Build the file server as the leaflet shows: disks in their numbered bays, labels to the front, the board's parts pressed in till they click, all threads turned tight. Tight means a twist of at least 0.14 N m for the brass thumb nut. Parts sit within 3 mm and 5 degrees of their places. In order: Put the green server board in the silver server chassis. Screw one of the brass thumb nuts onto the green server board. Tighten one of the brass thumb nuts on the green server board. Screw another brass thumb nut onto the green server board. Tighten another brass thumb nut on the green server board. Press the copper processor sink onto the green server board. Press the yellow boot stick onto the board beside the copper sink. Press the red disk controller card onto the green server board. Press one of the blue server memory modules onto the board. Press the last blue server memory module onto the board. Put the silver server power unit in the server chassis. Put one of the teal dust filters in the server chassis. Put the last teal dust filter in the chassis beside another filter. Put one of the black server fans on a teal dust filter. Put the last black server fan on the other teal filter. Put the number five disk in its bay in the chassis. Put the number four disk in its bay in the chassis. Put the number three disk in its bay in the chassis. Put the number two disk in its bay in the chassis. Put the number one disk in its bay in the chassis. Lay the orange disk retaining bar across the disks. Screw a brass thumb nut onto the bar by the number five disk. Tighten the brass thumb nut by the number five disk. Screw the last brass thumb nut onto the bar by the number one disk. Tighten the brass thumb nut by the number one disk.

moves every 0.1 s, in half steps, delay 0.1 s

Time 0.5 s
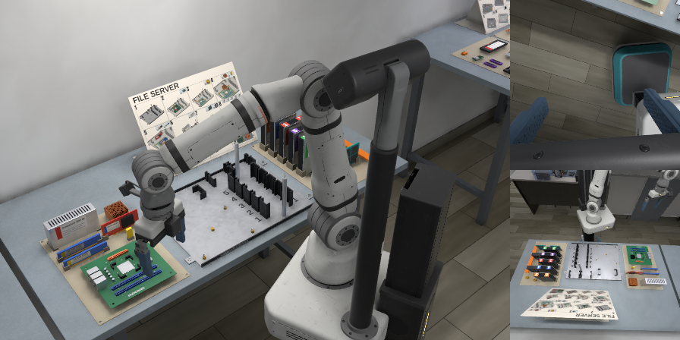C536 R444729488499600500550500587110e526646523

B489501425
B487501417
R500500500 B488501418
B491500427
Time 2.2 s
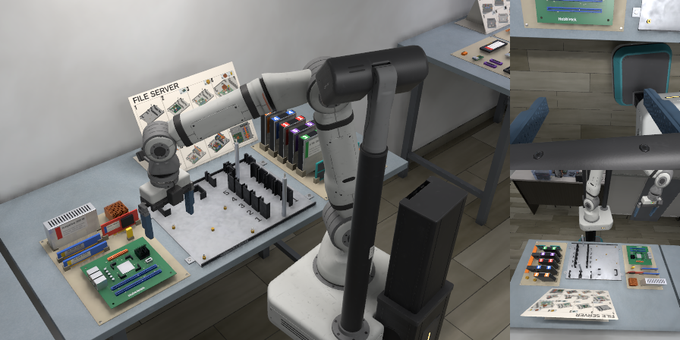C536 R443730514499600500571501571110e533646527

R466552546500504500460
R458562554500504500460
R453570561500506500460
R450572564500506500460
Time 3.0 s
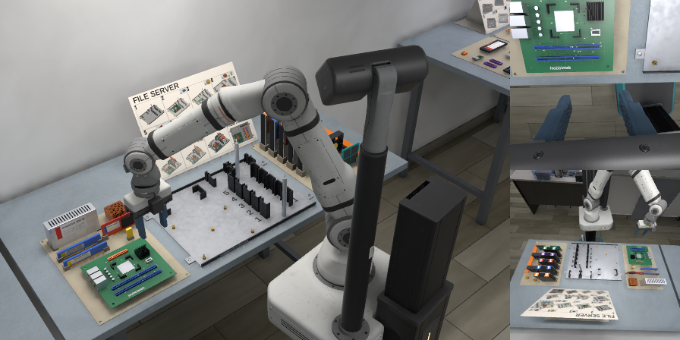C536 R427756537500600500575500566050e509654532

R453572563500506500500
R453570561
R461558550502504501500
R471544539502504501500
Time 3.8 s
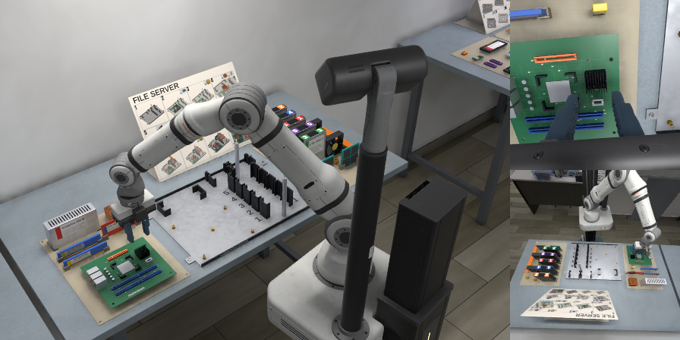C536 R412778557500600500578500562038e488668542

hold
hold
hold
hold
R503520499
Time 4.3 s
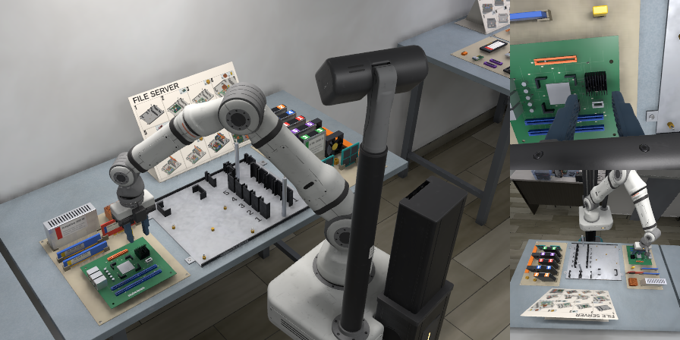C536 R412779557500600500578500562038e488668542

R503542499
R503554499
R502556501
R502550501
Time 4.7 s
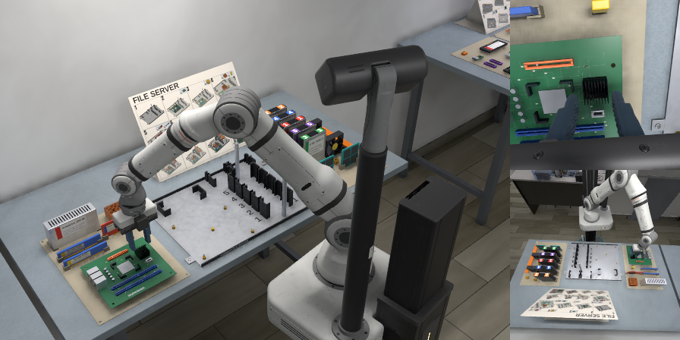C536 R412788557500600500578500562038e485671542

R502538501
R500522500
R500510500499500502462
hold
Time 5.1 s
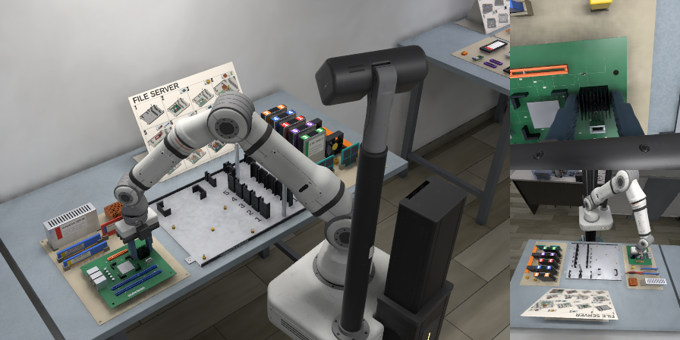C536 R412795557500600500578500562038e482674543

R500500500
hold
hold
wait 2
R507484504
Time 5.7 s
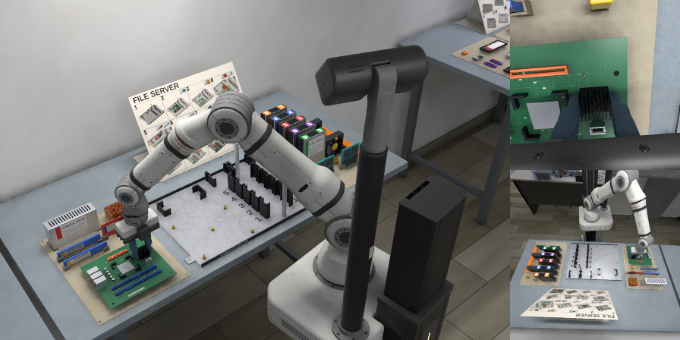C536 R412795557499600500578501562032e482675543

R517470512
R540472532
R564484550
R577494562
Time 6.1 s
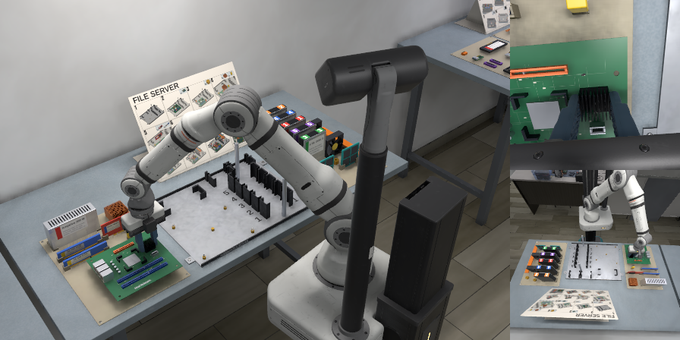C536 R419791562499600501578500562032e486671544

R580496564
R580498564
R580498564
R580498564
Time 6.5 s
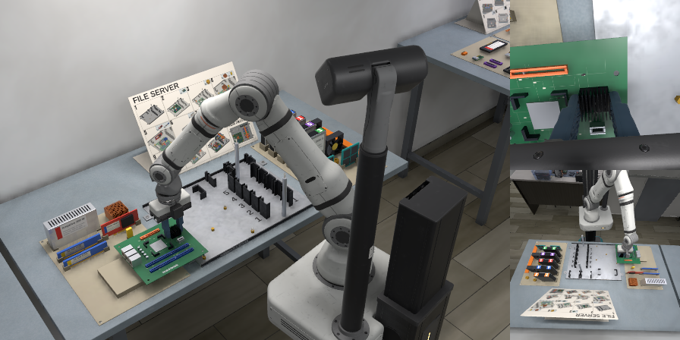C536 R436791575499600501578500562032e495665551

R580498564
R580498564
R579498563
R575498560
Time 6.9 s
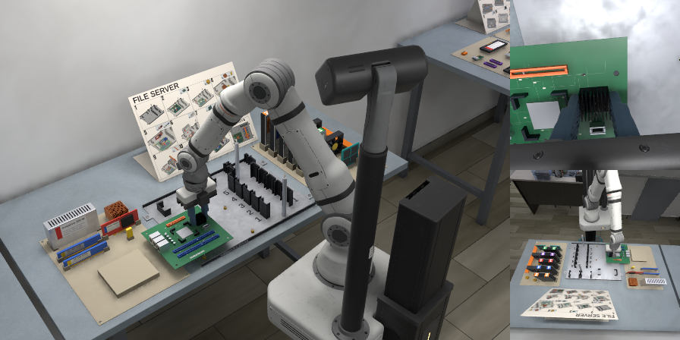C536 R453791589499600501578500562032e504661557

R572498557
R559502546
R540504532
R520508517
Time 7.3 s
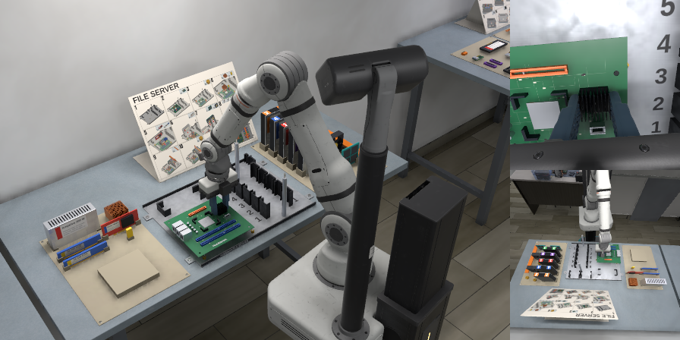C536 R468791600499600501578500562032e511659563

R506508506
R500504500
R499500497
R501498498497502501500
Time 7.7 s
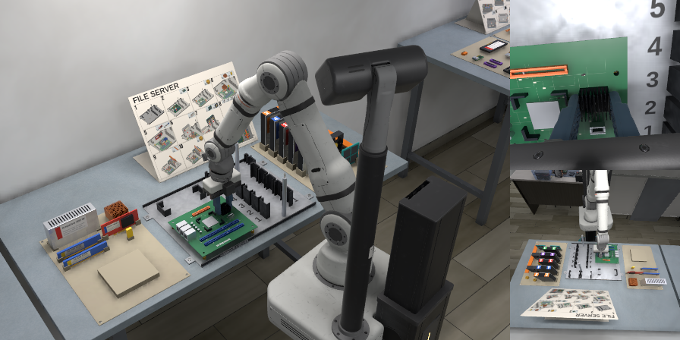C536 R469793602500600501578500562032e512659565

hold
hold
hold
R500502500
R499504502497498501500
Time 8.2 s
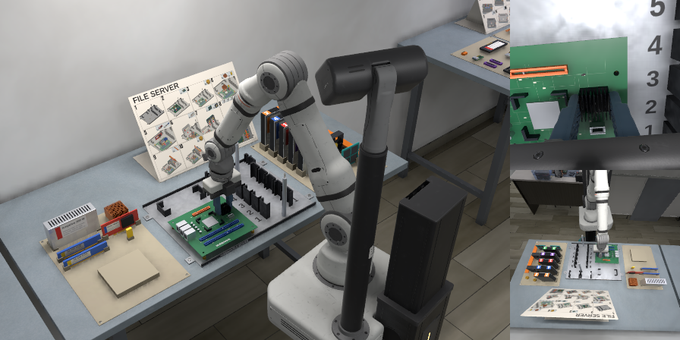C536 R469793602500600501579500561032e512659565

R499506502
R500506500
R501508498499500502500
R501508498
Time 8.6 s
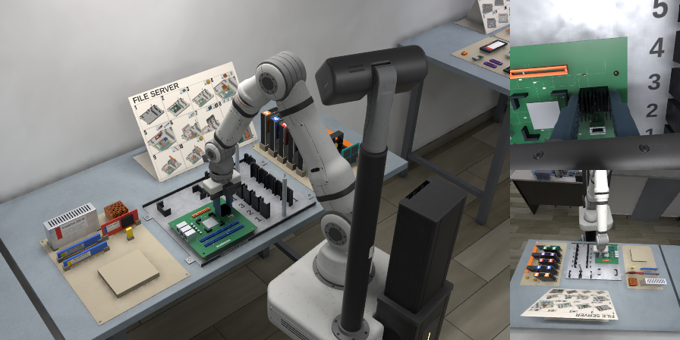C536 R469795602499600500578500562032e511660566

R500506500
R500504500
R500502500
hold
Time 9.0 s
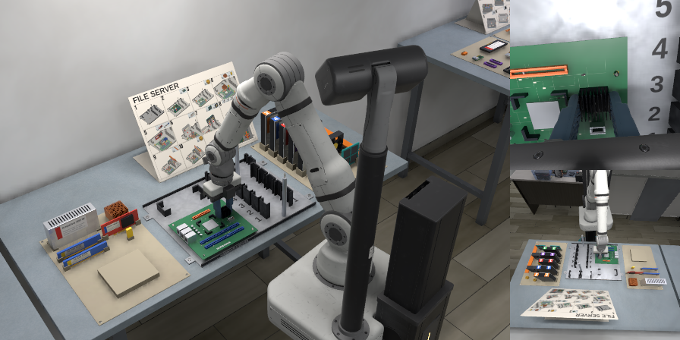C536 R469797602499600500578501562032e510661567

hold
R500498500
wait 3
R500500500500500500510
R500500500500500500506
hold
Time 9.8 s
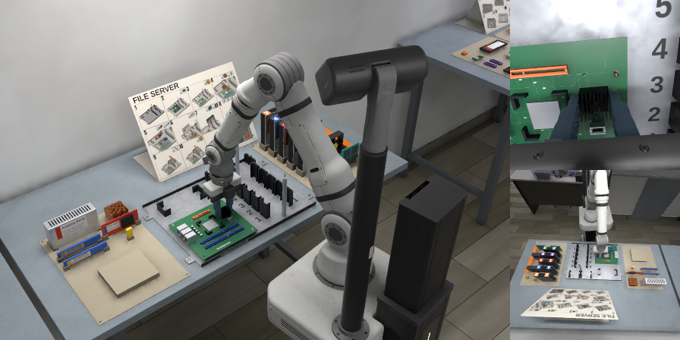C536 R469797602499600501578500562032e509661567

hold
R501492498
R501472498
R508452507500496500500
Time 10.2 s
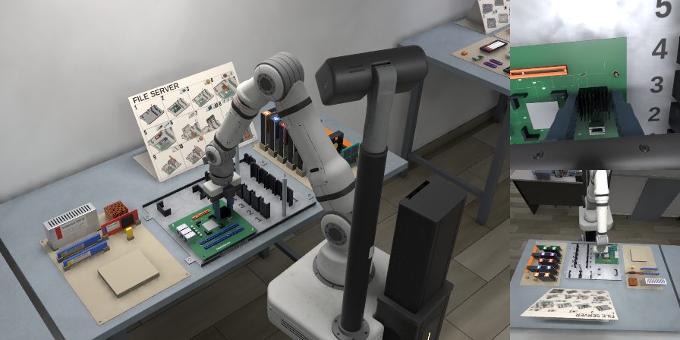C536 R469796602499600500578501562038e510661567

R529442526500488500500
R548442547500478500500
R561450559500472500500
R567458566500470500496
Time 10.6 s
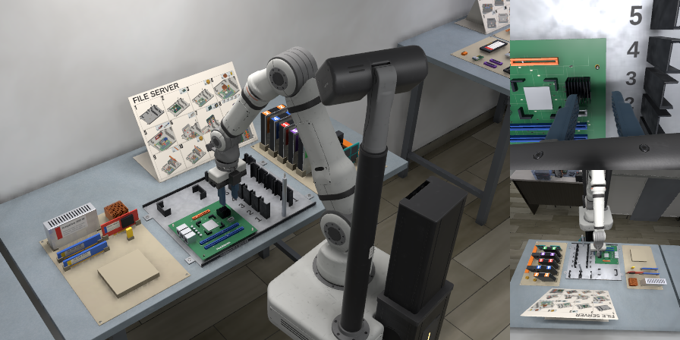C536 R475785607499600500573501569038e519656564

R572464569500468500500
R574464572500466500500
R572464571501466498500
R572464571501466498500
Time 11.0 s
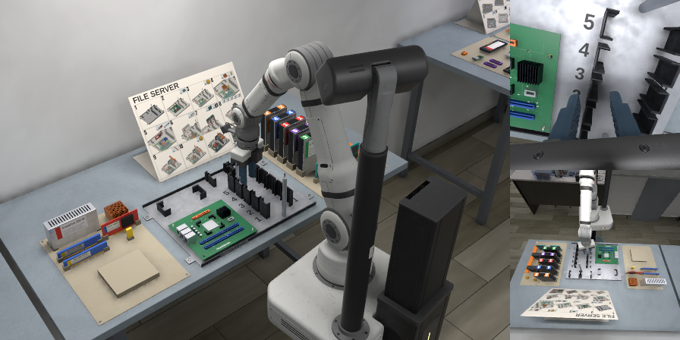C536 R490777622499600500554501584034e529653566

R572464569501466498500
R572464569503466499500
R572464571502466501500
R572464571500468500500
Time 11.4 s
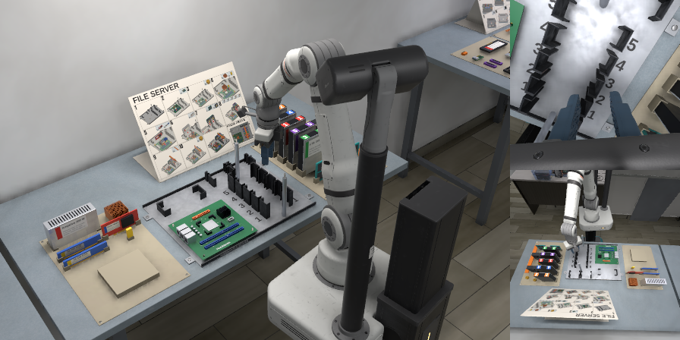C536 R506769637499600500532500595034e536653569

R574466572501468498500
R574468572503466499500
R574470572500466500500
R574472572500466500500
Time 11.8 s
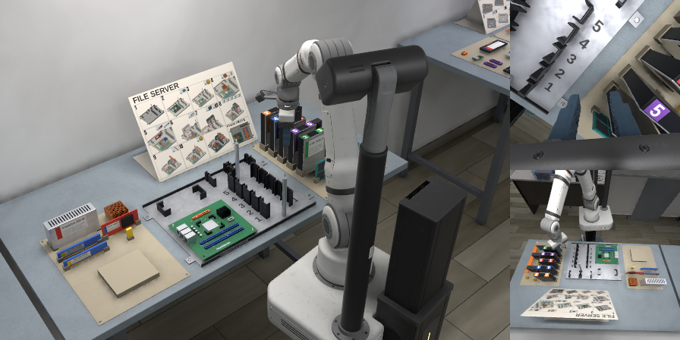C536 R522761652499600500507500600034e542655574

R574476572503464499500
R574476572503464499500
R576476572500466500500
R575476574500466500500
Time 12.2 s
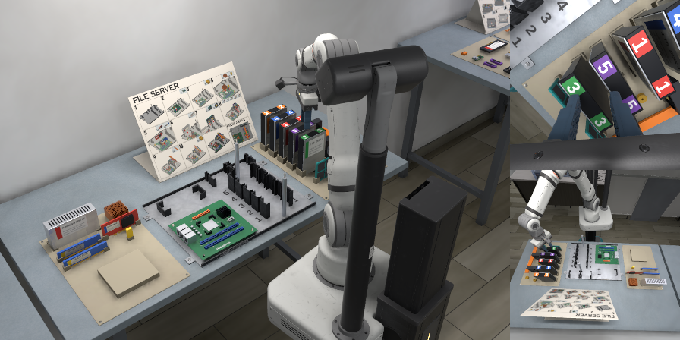C536 R539756667500600501481499598034e547659582

R575476574503466499500
R574476572503466499500
R574478572500466500500
R569480566500468500500
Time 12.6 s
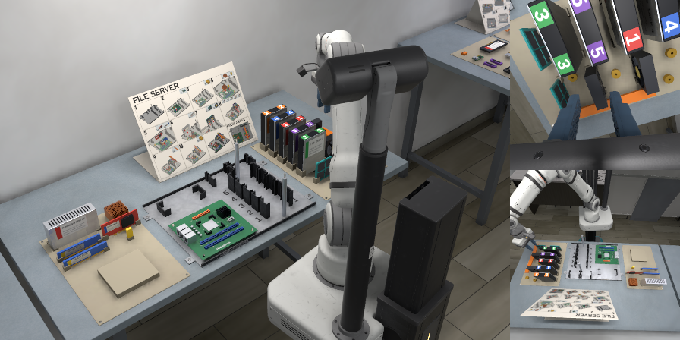C536 R555750683500600501457499590034e553666593

R556484554502474501500
R538486537503482499500
R524492524501490498500
R512496514500494500500
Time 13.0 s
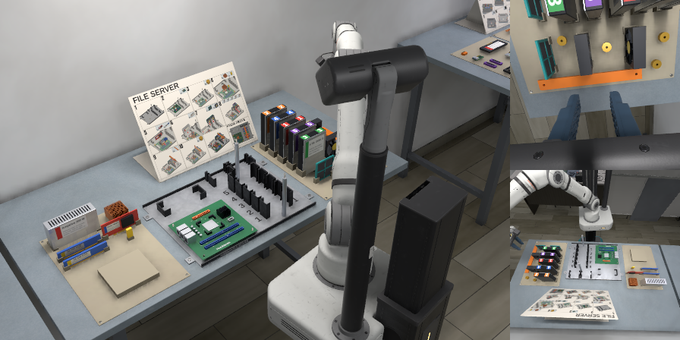C536 R567747694500600501440499580034e559674602

hold
hold
hold
R500500500
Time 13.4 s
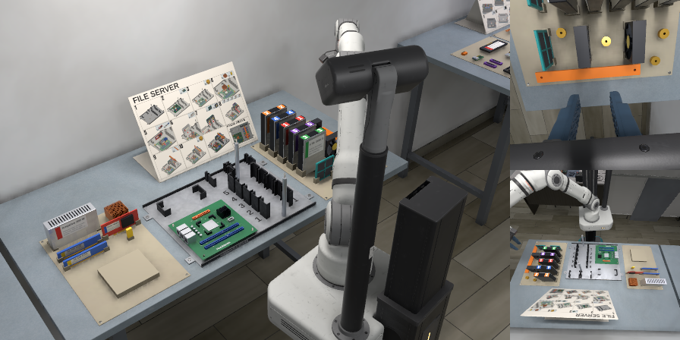C536 R569746696500600501438499579034e560676604

R498506499500506500500
R490524499500518500500
R478546497500530500500
R469568498500546500500
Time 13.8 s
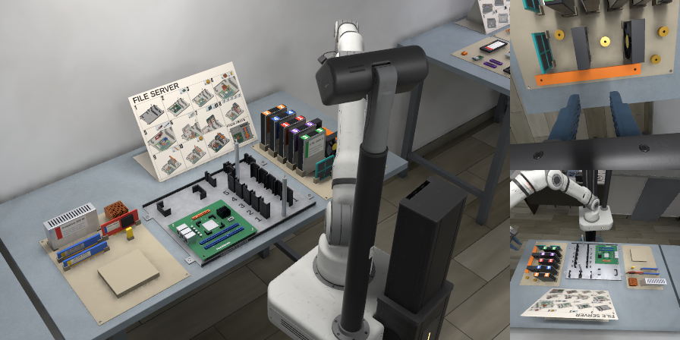C536 R568748696500600501443499582034e559676604

R463580497500556500500
R459588497500562500500
R459590495500560500500
R465588497500554500500
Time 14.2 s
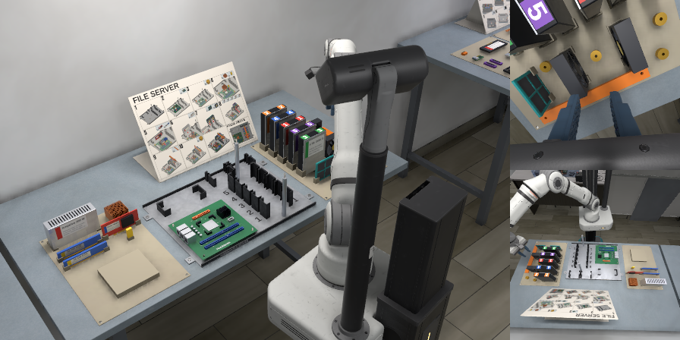C536 R561765696500600501478499598034e556679606

R475580498500542500500
R488564498500522500500
R496546499
R500526500
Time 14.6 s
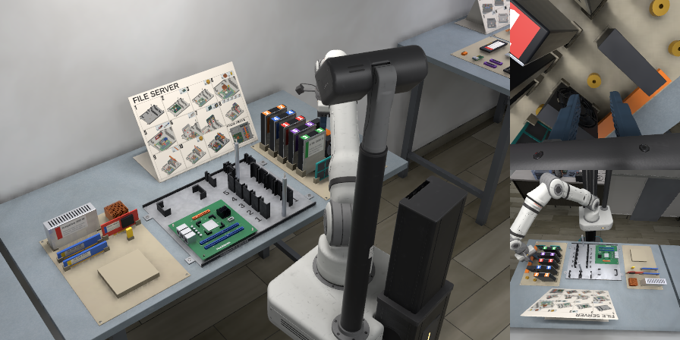C536 R555782695500600501509499600034e553684610

R500514500
hold
hold
hold
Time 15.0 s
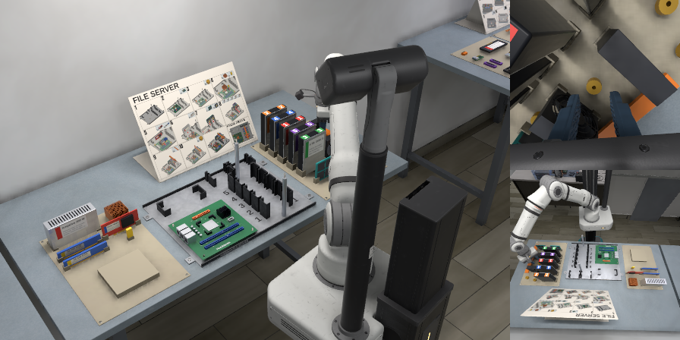C536 R555786695500600501509499600034e553686612

R500512500
R501528498
R499540497
R499544497
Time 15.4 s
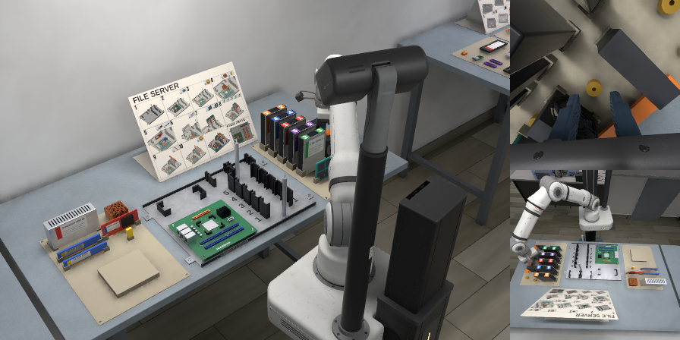C536 R555789695500600501508499600034e553687612

R501538498
R500528500
R500514500
R500506500500500500466
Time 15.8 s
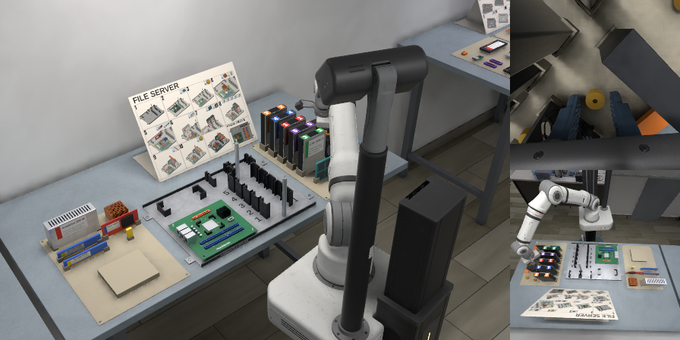C536 R555797695500600501508499600034e553690615

R500502500
R500502500
hold
R500500500
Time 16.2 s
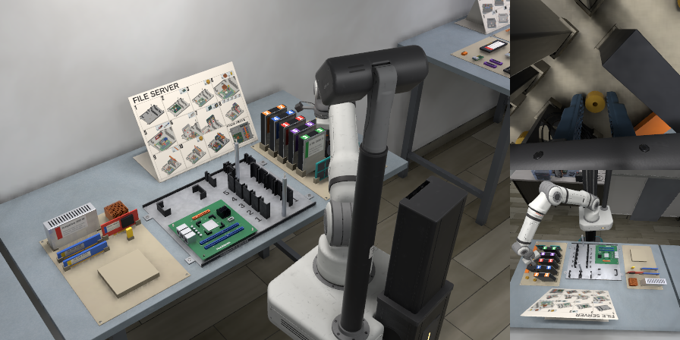C536 R555798695500600501508499600022e553691615

hold
hold
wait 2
R500476500
R500450500
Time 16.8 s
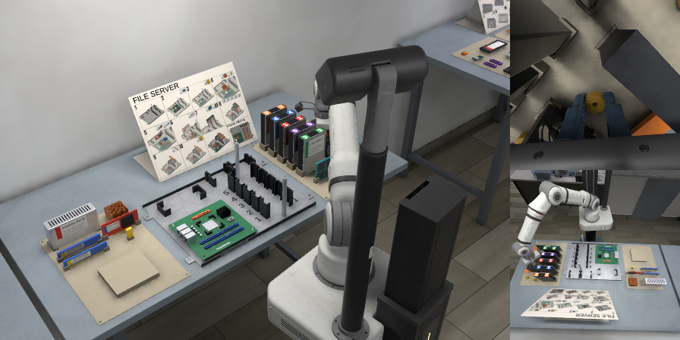C536 R555798695500600500508500600020e553691615

R499420497
R498402493500498500500
R491394482500490500500
R483394469500482500500
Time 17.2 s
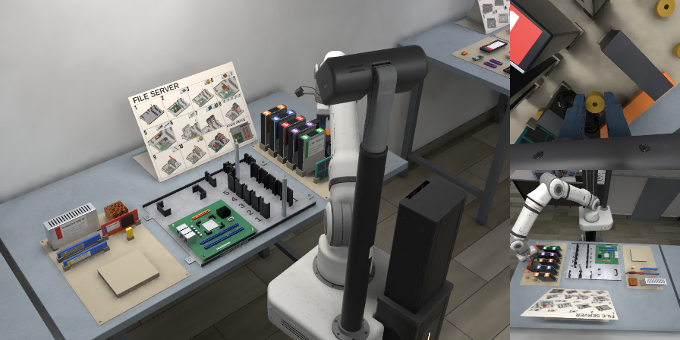C536 R554780694500600501507499600020e553683610

R477396459500478500500
R475406452498474499500
R464440434498466499500
R452478415500456500500
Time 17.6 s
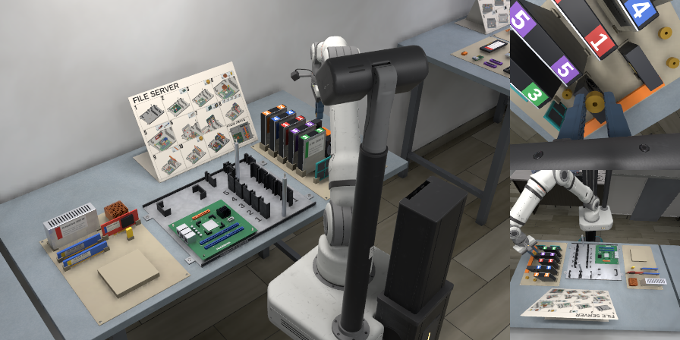C536 R549759685500600501489499599020e551670598

R446496405500448500500
R449498404500442500500
R449500404498438499500
R449502404497438501500
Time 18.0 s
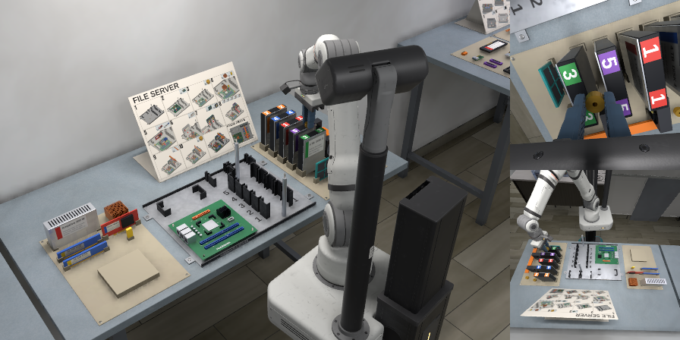C536 R538758665500600502451499587020e547659583

R450506408499448502500
R451514411500456500500
R450522408498454499500
R450530408498448499500
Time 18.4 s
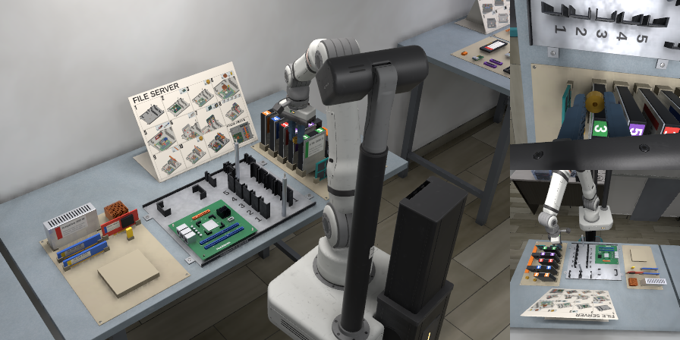C536 R526760645500600501421499562020e544652569

R450532408499446502500
R448532406499446502500
R448532406500448500500
R450534408500448500500
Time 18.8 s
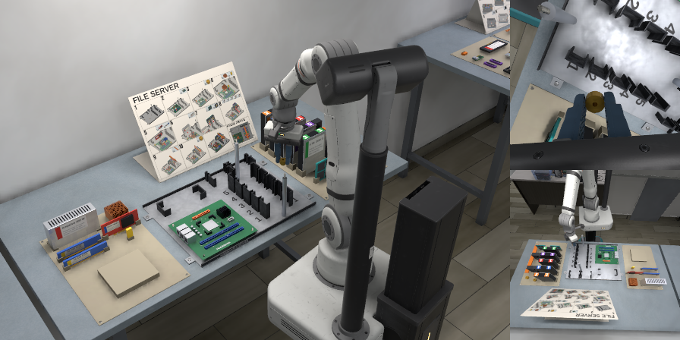C536 R515767625500600501403500526020e542649559

R450534408497448501500
R450532406497446501500
R450534408499448502500
R451538411499450502500
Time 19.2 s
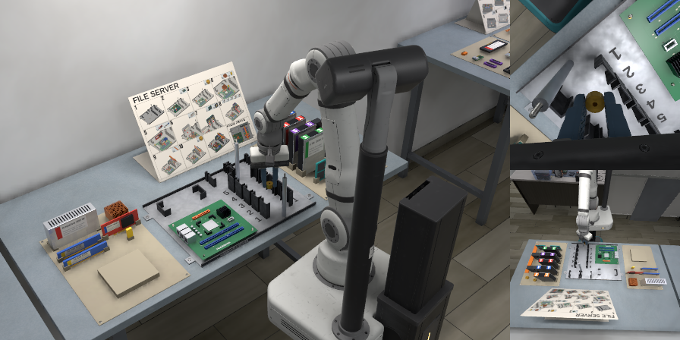C536 R504775605500600501401500486020e539647553

R455548418498454499500
R459558426498458499500
R466556441499466502500
R475544459499476502500
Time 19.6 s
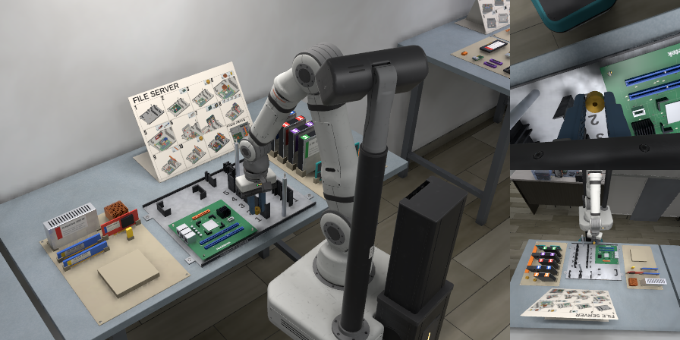C536 R494786588500600501411501454020e531648552

R488530477499488502500
R494518492
R498508499500500500500
hold
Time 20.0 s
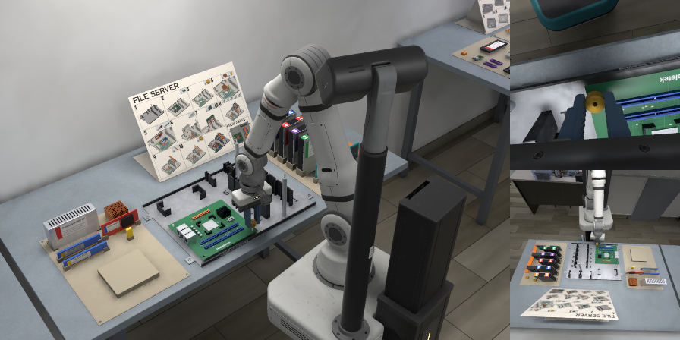C536 R491792584499600500415500447020e525651554

hold
hold
R500506500
R499512502
R500514500
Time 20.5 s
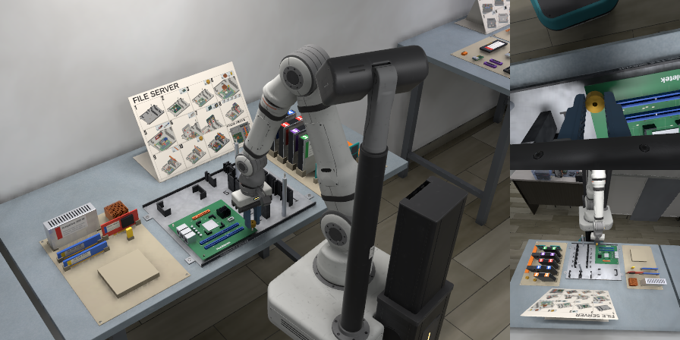C536 R491793584499600501415500447020e524651555

R500512500500508500500
R500508500500546500500
R500504500500586500500
R500502500500606500500
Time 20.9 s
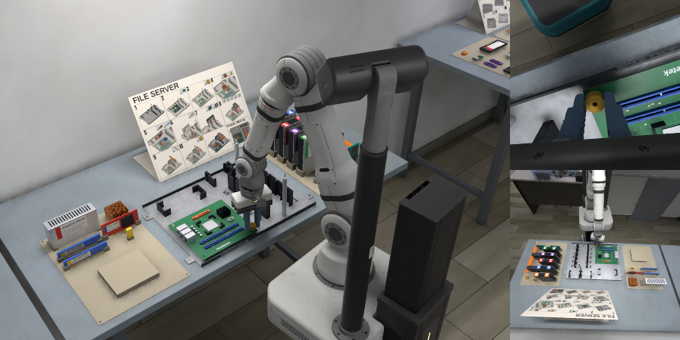C536 R491795584499600501405500468020e522652557

R500502500500610500500
R500502500500610500500
R500502500500610500500
R500502500500610500500
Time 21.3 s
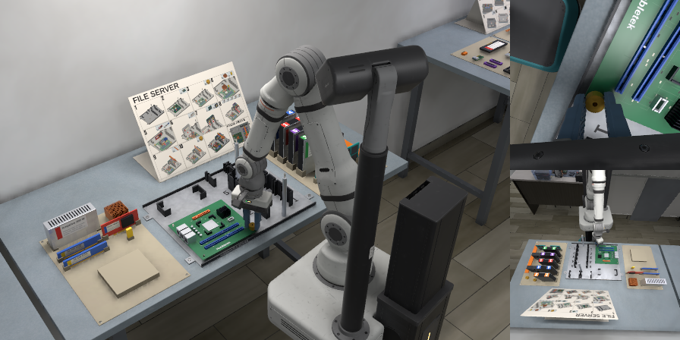C536 R491795584499600501411499546020e522652557

R500500500500610500500
R500500500500612500500
R500500500500610500500
R500500500500610500500
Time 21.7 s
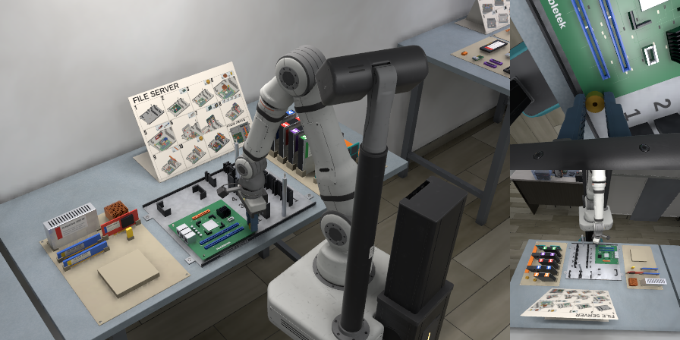C536 R491795584499600501473499596020e522652556

R500500500500610500500
R500500500500610500500
R500500500500610500500
R500500500500610500500
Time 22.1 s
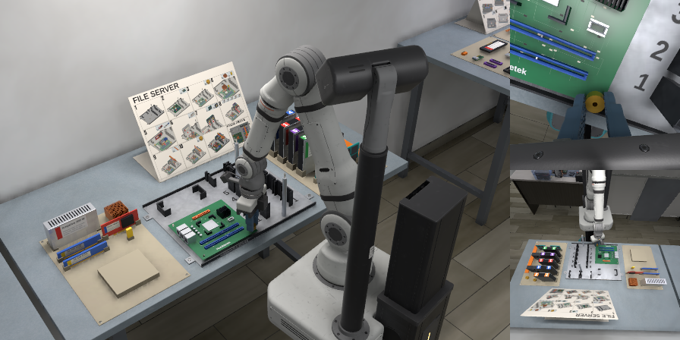C536 R491795584499600501551500586020e522652557

R500500500500610500500
R500500500500610500500
R500500500500610500500
R500500500500610500500
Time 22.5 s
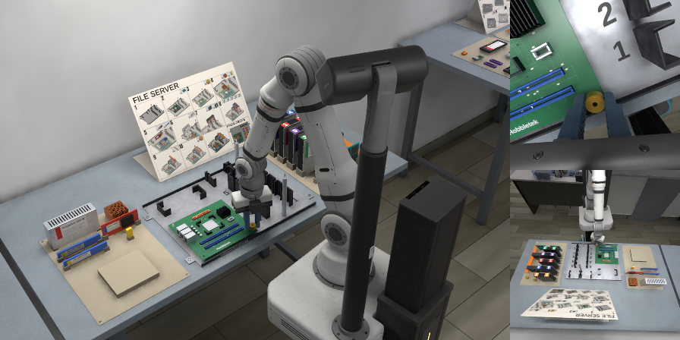C536 R491795584499600501598500521020e522652557

R500500500500610500500
R500500500500610500500
R500500500500610500500
R500500500500610500500
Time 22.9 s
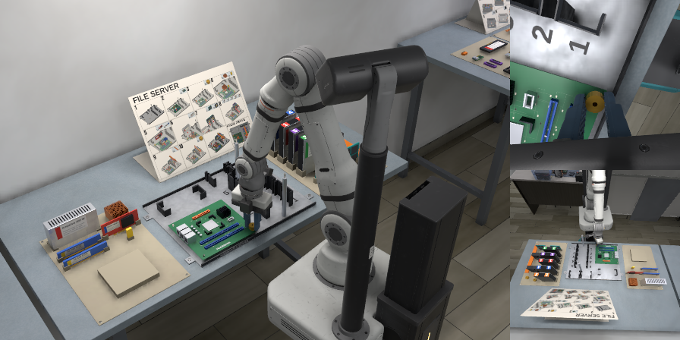C536 R491795584499600501582501443020e522652557

R500500500500610500500
R500500500500610500500
R500500500500610500500
R500500500500610500500
